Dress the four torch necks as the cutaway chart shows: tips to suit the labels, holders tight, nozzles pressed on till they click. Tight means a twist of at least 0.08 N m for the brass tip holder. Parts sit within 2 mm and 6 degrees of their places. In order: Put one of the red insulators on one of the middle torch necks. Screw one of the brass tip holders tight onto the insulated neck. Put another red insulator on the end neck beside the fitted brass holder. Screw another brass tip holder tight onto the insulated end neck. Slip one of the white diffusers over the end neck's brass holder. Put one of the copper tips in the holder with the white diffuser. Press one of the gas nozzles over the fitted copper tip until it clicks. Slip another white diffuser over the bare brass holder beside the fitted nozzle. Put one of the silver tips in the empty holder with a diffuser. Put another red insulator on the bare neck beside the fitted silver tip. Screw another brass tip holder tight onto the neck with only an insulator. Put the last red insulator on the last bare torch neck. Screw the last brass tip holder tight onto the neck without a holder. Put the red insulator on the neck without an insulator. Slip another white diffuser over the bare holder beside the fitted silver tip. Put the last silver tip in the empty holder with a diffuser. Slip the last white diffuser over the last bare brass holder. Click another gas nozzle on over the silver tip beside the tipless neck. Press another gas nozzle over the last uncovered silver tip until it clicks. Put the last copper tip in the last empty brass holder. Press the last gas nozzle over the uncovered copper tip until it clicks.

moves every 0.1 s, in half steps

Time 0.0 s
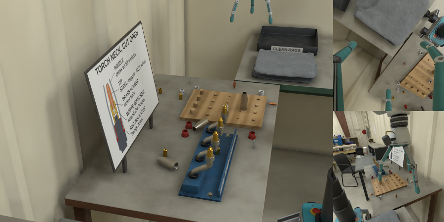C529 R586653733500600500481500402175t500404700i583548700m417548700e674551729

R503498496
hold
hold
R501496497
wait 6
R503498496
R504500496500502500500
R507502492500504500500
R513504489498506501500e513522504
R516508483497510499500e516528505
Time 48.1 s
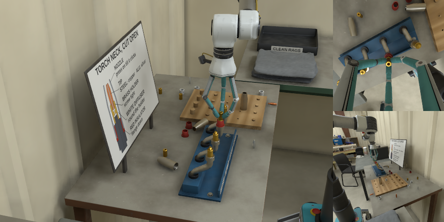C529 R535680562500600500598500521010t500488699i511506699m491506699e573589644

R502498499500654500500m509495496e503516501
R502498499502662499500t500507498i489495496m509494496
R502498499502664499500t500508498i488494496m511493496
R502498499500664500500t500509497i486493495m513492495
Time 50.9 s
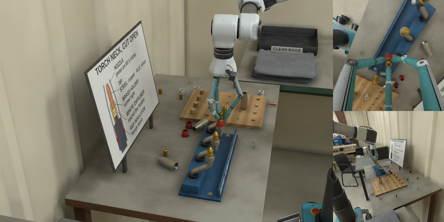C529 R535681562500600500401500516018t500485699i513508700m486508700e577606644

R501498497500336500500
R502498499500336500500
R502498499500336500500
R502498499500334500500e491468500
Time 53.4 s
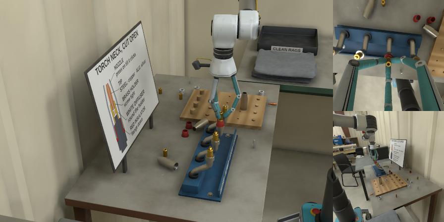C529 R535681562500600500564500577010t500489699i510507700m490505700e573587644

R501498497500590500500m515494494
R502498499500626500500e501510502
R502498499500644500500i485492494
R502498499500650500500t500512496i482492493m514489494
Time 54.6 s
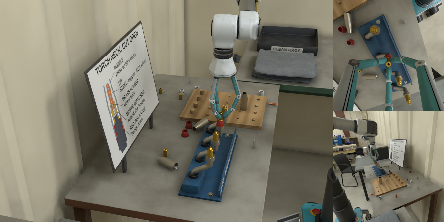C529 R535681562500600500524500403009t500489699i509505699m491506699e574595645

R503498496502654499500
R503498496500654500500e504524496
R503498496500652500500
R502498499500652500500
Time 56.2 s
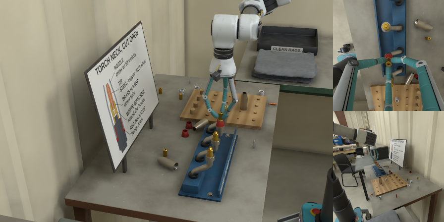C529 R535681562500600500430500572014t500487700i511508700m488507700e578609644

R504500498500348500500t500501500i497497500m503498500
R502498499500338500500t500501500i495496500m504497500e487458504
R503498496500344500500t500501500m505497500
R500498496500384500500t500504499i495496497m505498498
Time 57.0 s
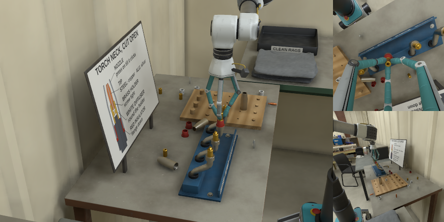C529 R535681562500600500405500468010t500488699i508507699m490504699e576601645

Rt500513495i486488493m516494494
Rt500514495i485487493m518493493
Rt500515494i484486492m519493492
R502498495500506500500
R501498497500526500500
R501496497500550500500
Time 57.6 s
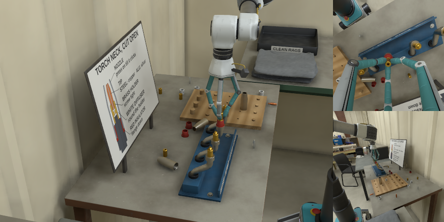C529 R535681562500600500404500471009t500488699i508507699m490504699e576602644

R501496497500570500500
R501496497500580500500
R501496497500584500500
R501496497500584500500e504514498
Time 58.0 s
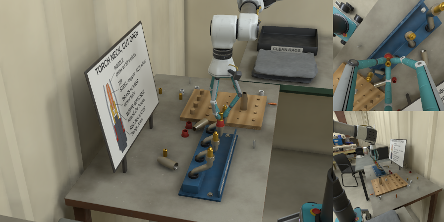C529 R535681562500600500400500509009t500488699i508506699m491505699e577605644

R501496497500584500500
R501496497501584502500
R501496497501584502500i484485492
R501496497501580502500
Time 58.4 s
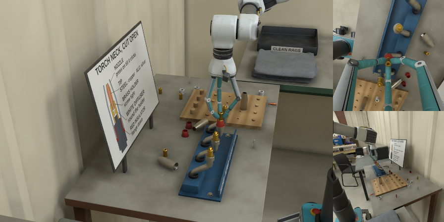C529 R535681563500600500414500552009t500488699i508506699m491505699e577607644

R501498497500560500500
hold
R499496498i482487492m516490493
hold
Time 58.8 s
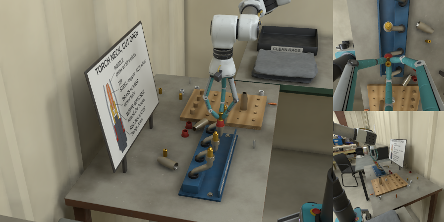C529 R535681563500600500430500572009t500488699i510505700m492506699e578609644

Ri481489492m516489493
hold
R501498497500502500500
R501498497500514500500
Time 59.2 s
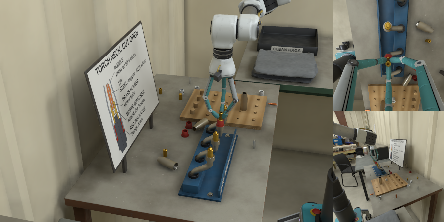C529 R535681563500600500431500572009t500488699i509505700m491506699e578609644

R502498499500528500500m516488493e500500500
R502496499500540500500
R502496499502542499500
R502498499502532499500i480490492m515487493
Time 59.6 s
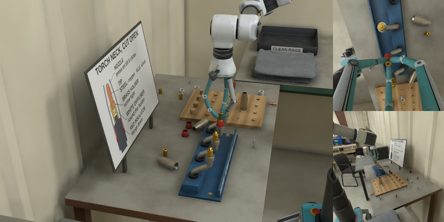C529 R535681563500600500447500585009t500488699i510504700m492506699e578610644

hold
R499498498501510502500i479492491m514486493
hold
hold
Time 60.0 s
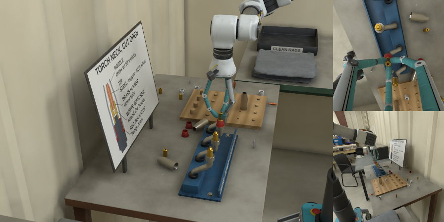C529 R535681563500600500452500588009t500488699i509505700m492506699e579611644

R501496497500500500500m513485493
R501496497500502500500
R502496499500514500500
R502498499500528500500
R502498499500540500500
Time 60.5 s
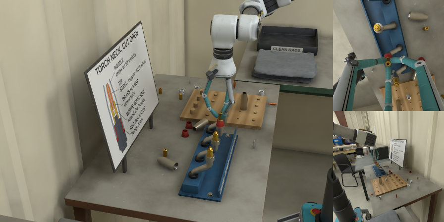C529 R535681563500600500457500590009t500488699i509505700m491505699e579611644

R502498499500544500500
R502498499500534500500
Ri479493492
hold
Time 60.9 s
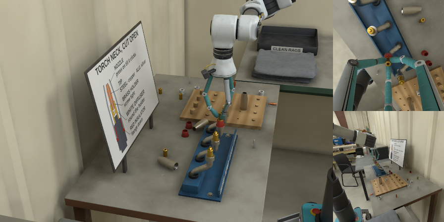C529 R535681563500600500475500597009t500488699i510504700m492505699e580613643

Rm512485493
hold
hold
R499496498500512500500i478494491m512484492
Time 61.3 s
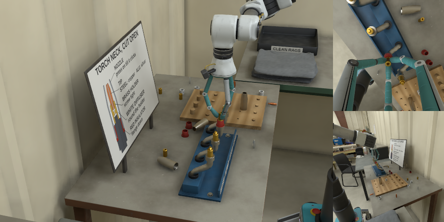C529 R535681563500600500476500597009t500488699i510504700m491505699e580613643

R501496497500524500500
R502498499500532500500
R502498499501534502500
R502498499500526500500i479496492m513483492
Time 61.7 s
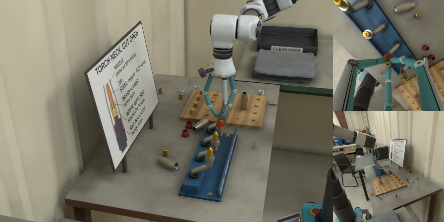C529 R535681563500600500491500600009t500488699i509504699m491505699e580615643

Re497496499
hold
hold
hold
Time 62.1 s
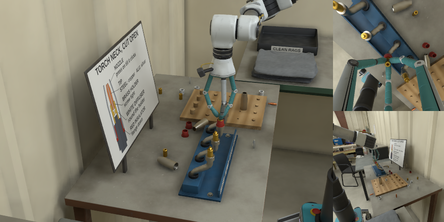C529 R535681563500600500496500600009t500488699i509504699m491505699e580614643

Rt501515495i479498493m513481492
Rt500512496i485497495m511488494
Rt500504499i495499499m503495499
Rt500499500i501500500m499500500
Rt500499500i501501500m498500500
Rt500499500m498500500
R504498498t500498500i501502500m498501500
Rt500495500i506504500m495503500
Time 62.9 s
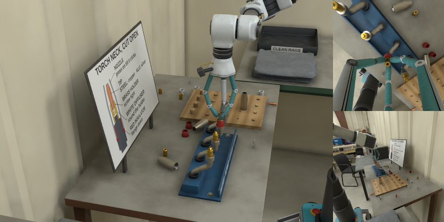C529 R535681563500600500496500600014t500485699i511505700m489507699e580614643

Rt500494500i506504500m495503500
Rt500497500
Ri502502500
Rt500501500
R501494497
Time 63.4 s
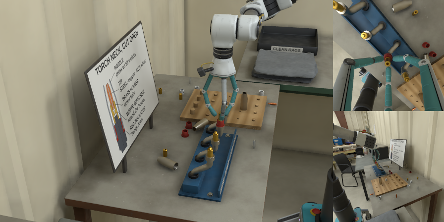C529 R535681563500600499496501600027t500480699i517510700m483510700e580614643

R501488497
R500468500
R496450504503496501500t500497500i502501500m497502500
R484446526503476501500t500496500i503502500m496502500
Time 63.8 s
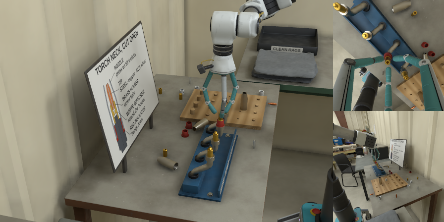C529 R535678563500600500496500600028t500479699i518510700m483510700e580613644

R472456547500452500500
R460484576500422500500
R453510598500400500500
R449542608500386500500e505478573
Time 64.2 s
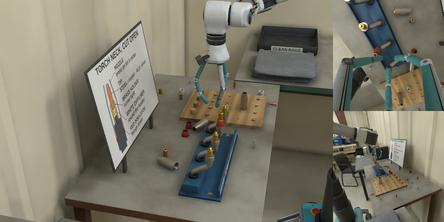C529 R529673573500600500462500593034t500476699i520512700m479512700e579608651

R448564611500378500500
R448582606500374500500
R449592604500372500500
R452598600500370500500
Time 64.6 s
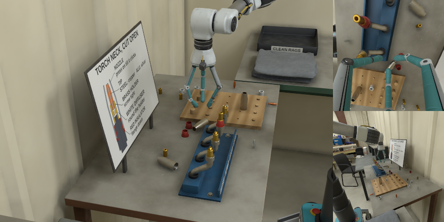C529 R521685591500600500413500549035t500476699i520512700m479512700e580607661

R454600599500370500500e512508528
R455596594501376502500e510508520
R460590585501386502500e509512509
R470576569501412502500e508514503
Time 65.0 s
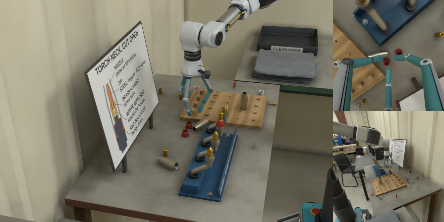C529 R513701606500600500401500484035t500476699i520512700m479512700e582608664

R480562550501440502500e505516497
R488540530501466502500
hold
hold
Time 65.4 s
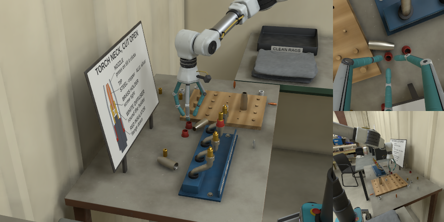C529 R511709613500600500409500459035t500476699i520512700m479512700e583610664

hold
R502498499500500500500
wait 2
R503504496
R502512495
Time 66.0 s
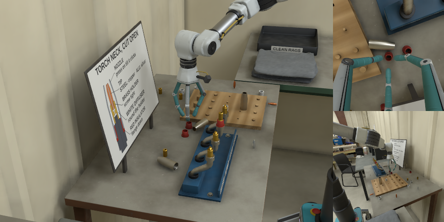C529 R511709613500600500409500458035t500476699i520512700m479512700e583611664

R502520495
R502522495
R503522496
R503520496
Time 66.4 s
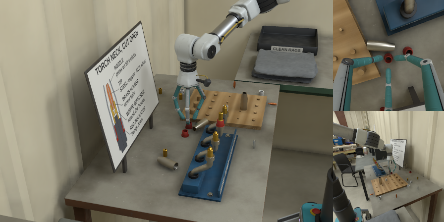C529 R511713612500600500409500458035t500476699i520512700m479512700e583612662

R502520499
R501518497
R502516499
R502512499
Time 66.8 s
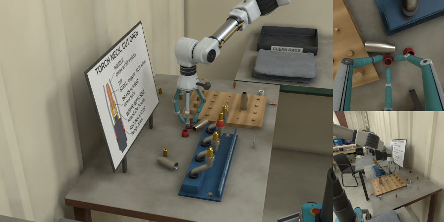C529 R511716612500600500409500458035t500476699i520512700m479512700e583614661

R502508499
hold
hold
Rt500502500i497498500m503499500
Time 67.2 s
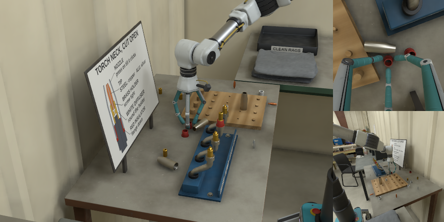C529 R511718612500600500409500458035t500476699i520512700m479512700e584615660

Rt500504500i495497500m505498500
Rt500504500i495497500m505497500
Rt500504500i495497500m504497500
Rt500504500i495497500m504497500
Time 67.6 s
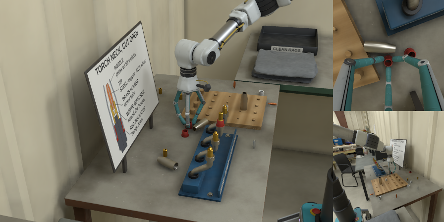C529 R511718612500600500409500458023t500481699i515509700m485509700e584615660

Rt500504500i495497500m505497500
Rt500499500i499499499m505497500
Rt500503499i494497498m505497498
Rt500508497i489494495m509495495
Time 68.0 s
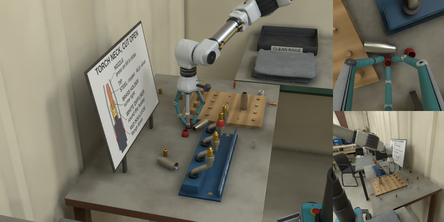C529 R511717612500600500409500458019t500482699i513507700m487507700e584615660

Rt500512496i484492494m513493494
R503496496
R503492496i486491495
R503486496
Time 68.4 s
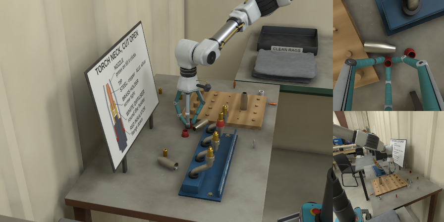C529 R511717612500600500409500458017t500484698i512507699m487507699e584615660

R502480499
R502474499
R502472499
R502468499
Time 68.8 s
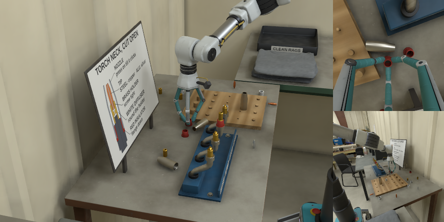C529 R511714612500600500409500458017t500484699i512507700m487507699e583613662

R503468496
R503466496
hold
R502484499
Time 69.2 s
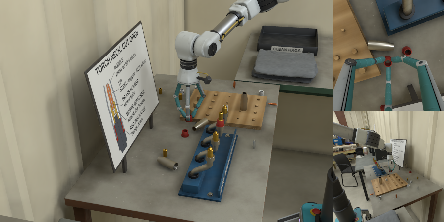C529 R511710612500600500409500458017t500484699i512507700m487507699e583612664

hold
hold
hold
R510476488e497486508
